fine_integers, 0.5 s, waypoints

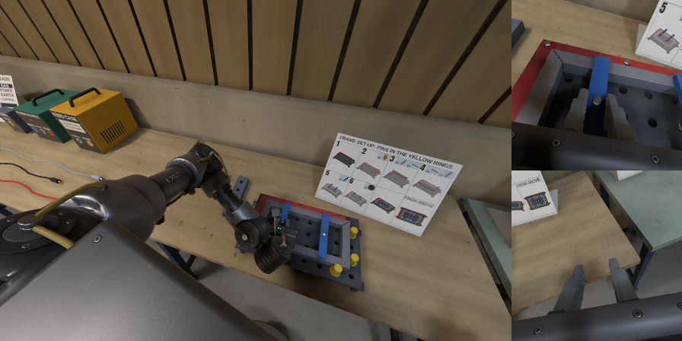R 365 -501 184, 79 0 -61, 0 -100 0, 34. L 483 134 93, 81 16 -56, 19 -98 0, 25. Base. Camera 120 40 729, 61 35 -72, 50 -87 0
36467,-50069,18357,28216,-51,13798,3352,48261,13377,9283,-26894,-2534,-14197,2453,0,0,0

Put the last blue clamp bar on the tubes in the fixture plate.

36404,-50117,18325,28215,-50,13800,3352,48212,13348,9273,-26938,-2686,-14109,3953,-23,0,11
